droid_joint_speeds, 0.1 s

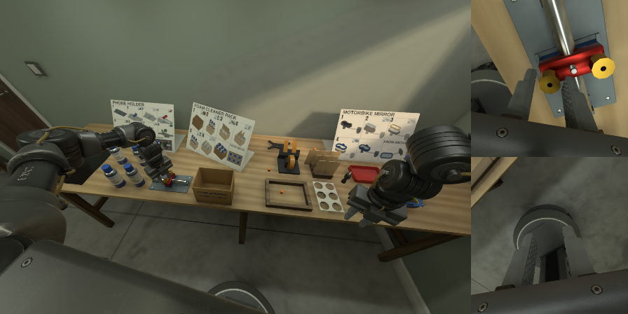R joints 111 43 -119 129 -70 3 12, 420 -290 241, 0 0 -100, -34 -94 0, 31. L joints 74 54 -97 77 -69 -4 -2, 511 482 71, 0 0 -100, 91 -42 0, 31. Torso joints 829. Base. Camera 129 19 727, 68 17 -71, 24 -97 0

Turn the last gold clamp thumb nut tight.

[0.00, 0.01, 0.00, -0.01, 0.00, 0.00, -0.01, 0.72, -0.21, -0.02, 0.40, -0.09, -0.17, -0.11, 2.03, 0.72, 0.000, 0.000, 0.000, 0.00]
